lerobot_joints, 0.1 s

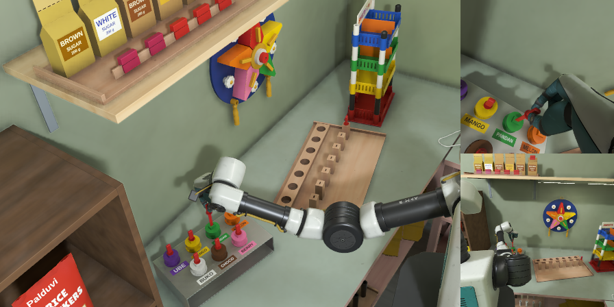R joints 60 -15 50 -31 -78 37, 707 -138 185, 3 0 -100, 88 -47 3, 0, tips 16 37 124, 16 55 125, 7 45 63, -10 43 56, -22 41 51. Torso joints 355. Base. Camera 134 737 1250, 37 -67 -65, -91 -40 -10
{"j1.pos": 60.1, "j2.pos": -14.7, "j3.pos": 50.4, "j4.pos": -31.1, "j5.pos": -77.6, "j6.pos": 36.9, "grip.pos": 0, "thumb_x.pos": 16.0, "thumb_y.pos": 37.0, "thumb_z.pos": 123.7, "index_x.pos": 16.2, "index_y.pos": 54.8, "index_z.pos": 125.1, "middle_x.pos": 6.5, "middle_y.pos": 45.4, "middle_z.pos": 62.6, "ring_x.pos": -10.3, "ring_y.pos": 43.2, "ring_z.pos": 56.0, "little_x.pos": -21.9, "little_y.pos": 41.4, "little_z.pos": 50.9, "t1.pos": 354.7, "forward.pos": 0.0, "left.pos": 0.0, "turn_left.pos": 0.0}

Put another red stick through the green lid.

{"j1.pos": 60.2, "j2.pos": -14.7, "j3.pos": 50.5, "j4.pos": -31.1, "j5.pos": -77.6, "j6.pos": 36.9, "grip.pos": 0, "thumb_x.pos": 17.5, "thumb_y.pos": 49.0, "thumb_z.pos": 119.7, "index_x.pos": 18.0, "index_y.pos": 43.6, "index_z.pos": 120.9, "middle_x.pos": 6.5, "middle_y.pos": 45.0, "middle_z.pos": 62.7, "ring_x.pos": -10.7, "ring_y.pos": 42.8, "ring_z.pos": 55.6, "little_x.pos": -21.4, "little_y.pos": 41.4, "little_z.pos": 50.8, "t1.pos": 354.7, "forward.pos": -0.1, "left.pos": 0.0, "turn_left.pos": 0.0}
